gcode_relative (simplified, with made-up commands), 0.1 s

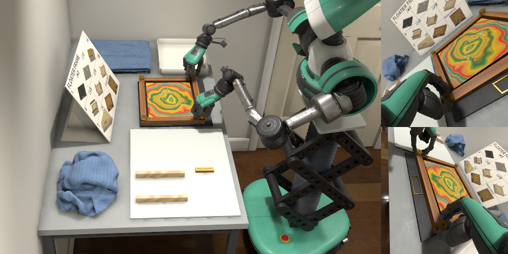R 481 -379 49, -1 -1 -100, 72 69 -1, 19, tips 14 28 124, 24 61 126, 6 62 126, -10 40 66, -21 39 59. L 485 -86 50, 1 -1 -100, -100 1 -1, 19, tips 15 -29 124, 24 -63 126, 6 -63 125, -9 -40 66, -21 -39 59. Base. Camera 821 1509 1300, -14 -76 -63, -99 12 7

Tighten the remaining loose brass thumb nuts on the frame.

T1 G91 G1 X-0.1 Y0.3 Z0.5 A-0.4 B-0.2 C-7.3 S3.2
T1 M100 (little) 1.0 0.0 -1.4
T2 G91 G1 X-0.1 Y0.0 Z-0.4 A0.1 B0.0 C-7.7 S3.2
T2 M100 (little) -0.1 -1.2 -0.2
